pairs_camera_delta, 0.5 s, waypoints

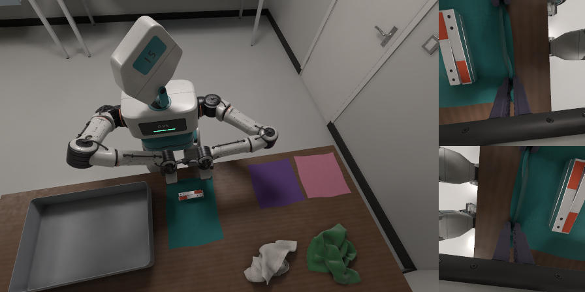R -234 185 1126, -6 51 86, 21 85 -49, 7. L -83 167 1147, -7 51 86, -20 -85 49, 7. Base. Camera 1888, 6 -51 -86

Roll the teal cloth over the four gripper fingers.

R: position x=+0 y=+6 z=-1 rotation rx=-0.1 ry=-0.1 rz=+0.1 grip=+1 | L: position x=+1 y=+6 z=-1 rotation rx=+0.0 ry=+0.1 rz=+0.0 grip=-1 | base forward=+0 left=+0 turn_left=+0.0
